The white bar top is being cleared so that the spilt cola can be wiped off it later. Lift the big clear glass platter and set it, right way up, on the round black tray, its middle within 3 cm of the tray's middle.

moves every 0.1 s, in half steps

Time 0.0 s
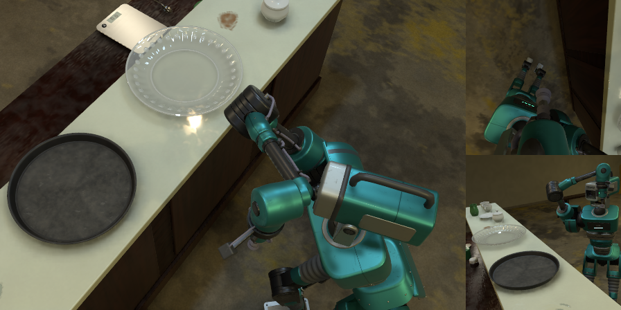C559 R529750348491600498419493558040e527731417

hold
R498502508498504501500
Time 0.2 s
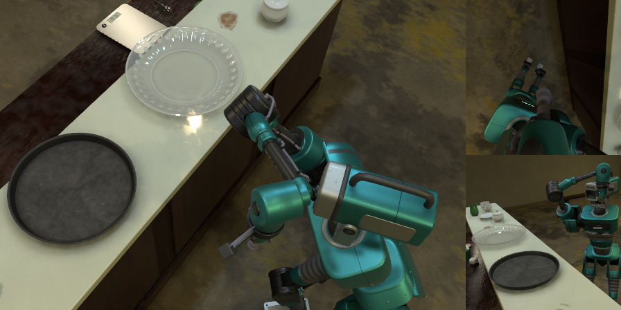C559 R529750349491600498419493558040e527731417

R495504522494512506500
R490506546491520508500
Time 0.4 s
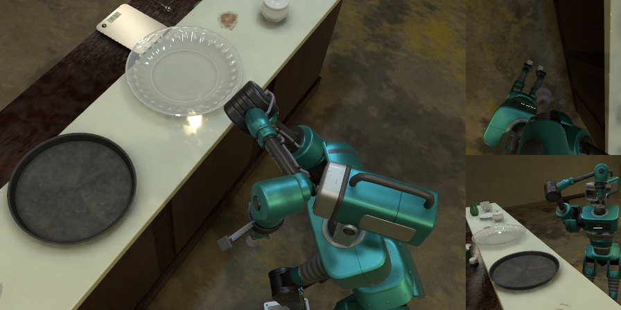C559 R528751352488599496423493563040e527731420

R486510569487528510500
R481512589484532512500e494528597
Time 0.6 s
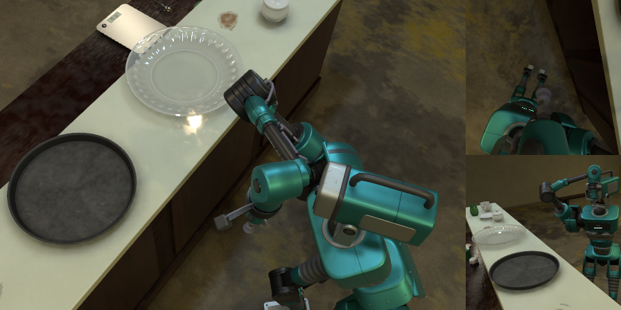C559 R526752360483598492431494572040e527732429

R479514597484532512500
R479516600487532513500
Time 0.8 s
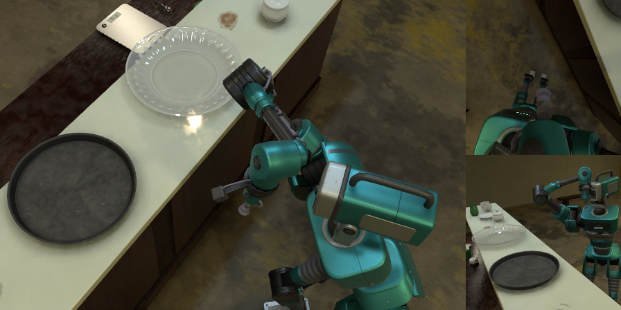C559 R524754371477597488440495580040e527736440

R479516600487532513500
R480514601487532513500e533542601
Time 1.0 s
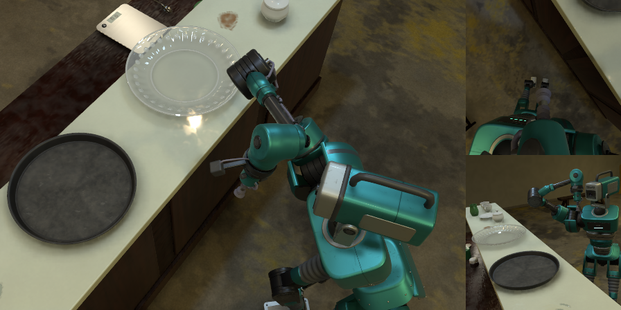C559 R522755383471595486451497587040e529741452

R480516601486532511500e531554593
R480516601486532511500e529566586
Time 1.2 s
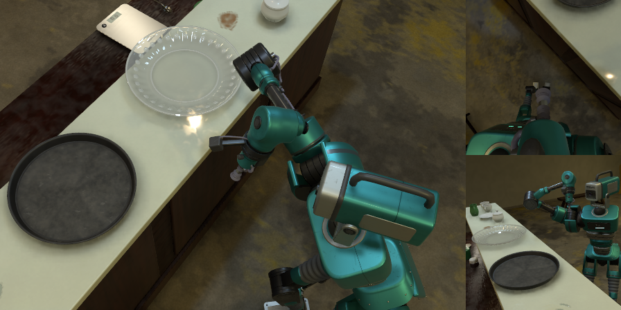C559 R519757394465592485462501593040e533747463

R479516600487532513500e540566581
R480516601487532513500
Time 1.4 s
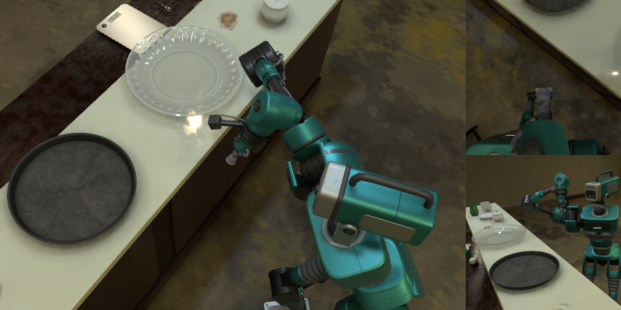C559 R517759405458589484474504596040e537754472

R481514600487532513500
R480516601487532513500
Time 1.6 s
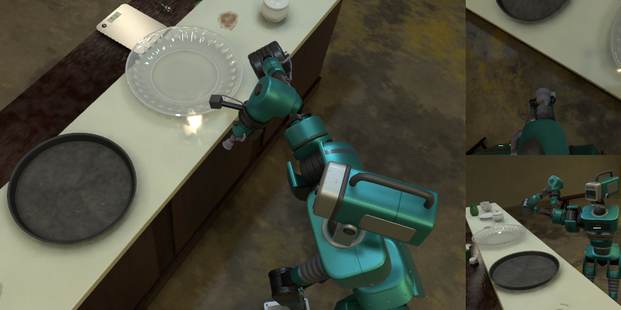C559 R515760416452586485485509598040e543762480

R480518601487532513500
R480518599487532513500
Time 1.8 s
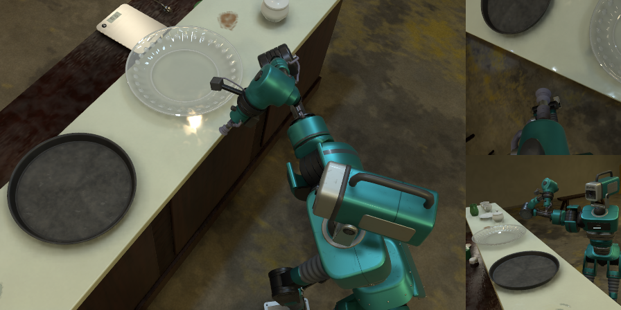C559 R513763428446583486497514599040e550770486

R480516599487532513500
R480516601484532512500
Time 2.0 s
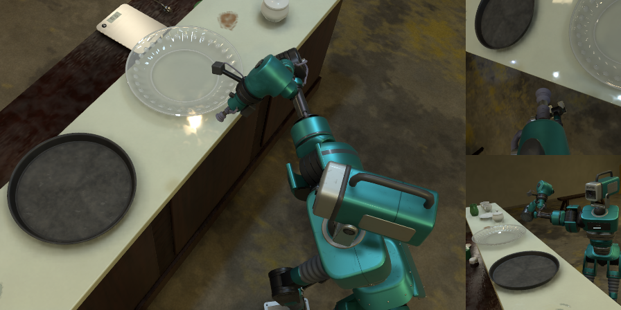C559 R511764439441580489508520598040e558778490

R480518601484532512500
R479520600487532513500
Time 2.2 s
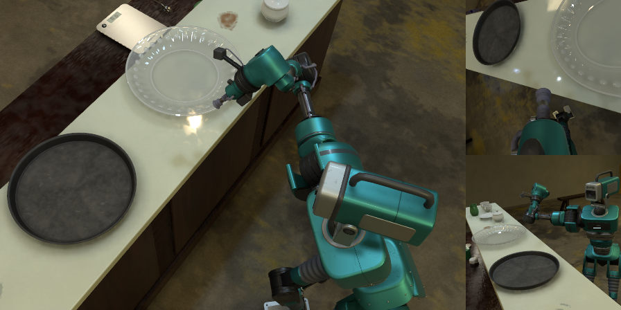C559 R508766450436576491519527595040e566784492

R479520600487532513500
R479520600487532513500
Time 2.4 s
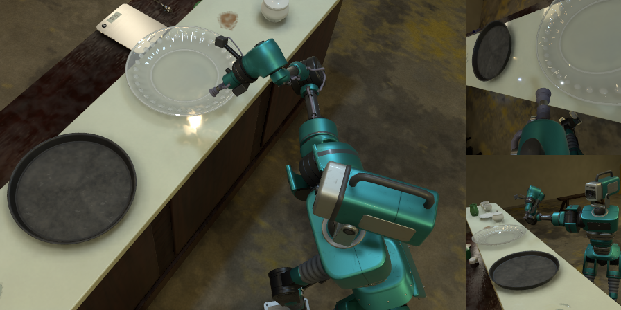C559 R506769461432573495528533590040e574789493

R477522598487532513500e553536498
R476524596485532514500e542530496
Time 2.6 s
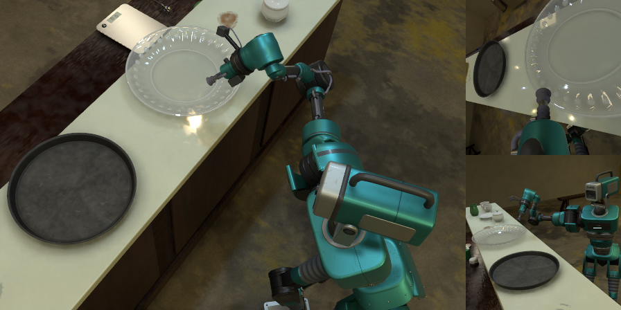C559 R504771472428569500537539584040e580793493

R476524596485532514500e539524495
R476528592487532513500e535518495
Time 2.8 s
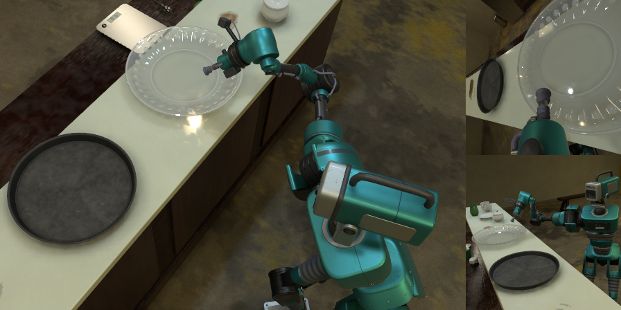C559 R501774483425566505545546577040e584796492

R475532583487532513500e527516495
R477530563487528513500
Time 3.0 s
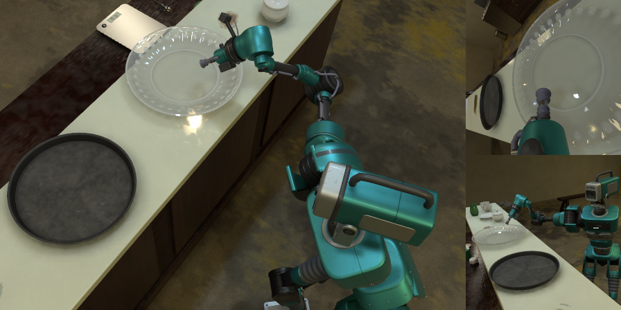C559 R499778492423563511551552568040e587798492

R482524536489522509500
R488516514494514506500
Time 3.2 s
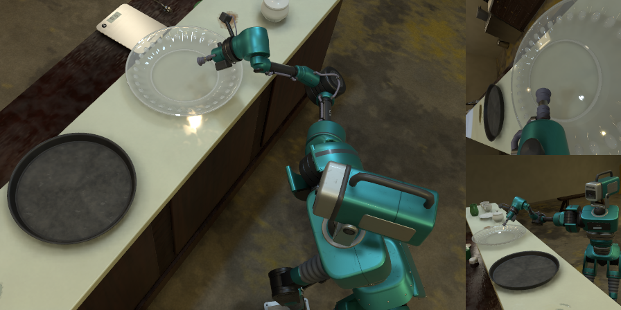C559 R497780495422561514555556563040e589798491

R496506505
R500502500500502500500
